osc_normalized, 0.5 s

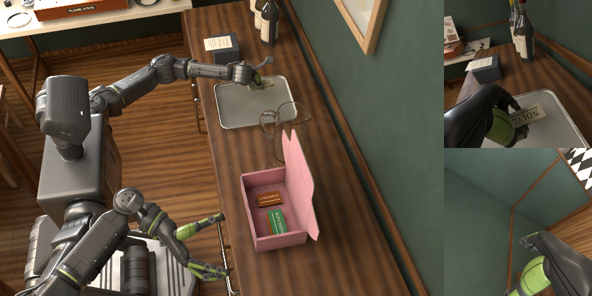R 387 -366 396, 100 -3 -9, -5 -94 -33, 96, tips 15 -12 123, 21 106 124, 4 106 125, -13 107 122, -28 104 102. L 629 414 79, 44 5 -90, 12 -99 0, 16, tips 15 -26 124, 15 -68 125, 6 -44 66, -10 -42 58, -22 -41 53. Base. Camera 384 -753 1243, 4 60 -80, 99 -14 -6

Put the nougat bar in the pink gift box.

[0.000, 0.000, 0.000, 0.000, 0.000, 0.000, -1.00, 0.000, 0.000, 0.000, 0.000, 0.000, 0.000, 0.000, 0.000, 0.000, 0.000, 0.000, 0.000, 0.000, 0.000, 0.000, -0.459, -0.533, 0.131, 0.006, 0.006, -0.337, 1.00, -0.005, -0.011, -0.008, 0.000, 0.012, -0.005, 0.000, -0.008, -0.011, 0.002, -0.004, -0.006, -0.003, 0.000, -0.010, 0.000, 0.000, 0.000]
